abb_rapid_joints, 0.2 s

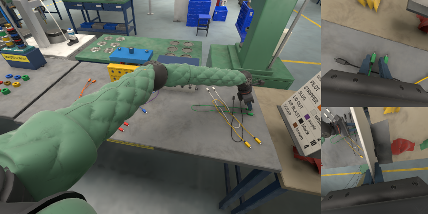R joints 106 66 -98 95 -72 92 22, 775 -479 379, -3 20 -98, 13 -97 -20, 4. L joints 78 2 -98 57 99 -49 -31, 929 -264 38, 8 -49 -87, -98 -18 1, 25. Torso joints 777. Base. Head 19 45. Camera 145 19 678, 66 24 -71, 33 -94 -1
T_ROB_R: MoveAbsJ [106.2,66.1,-97.6,95.3,-72.4,91.8,22.3], vmax, fine, tool0;
T_ROB_R: g_MoveTo 3.9;
T_ROB_L: MoveAbsJ [78.0,2.2,-97.8,56.9,99.4,-49.3,-30.6], vmax, fine, tool0;
T_ROB_L: g_MoveTo 24.9;
Set_torso [776.9];
Set_base [0.0,0.0,0.0];
Set_head [19.5,44.5];

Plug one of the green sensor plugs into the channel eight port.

T_ROB_R: MoveAbsJ [106.3,66.2,-97.5,95.2,-72.1,91.9,22.2], vmax, fine, tool0;
T_ROB_R: g_MoveTo 0.0;
T_ROB_L: MoveAbsJ [78.1,2.3,-97.8,57.1,99.3,-49.3,-30.4], vmax, fine, tool0;
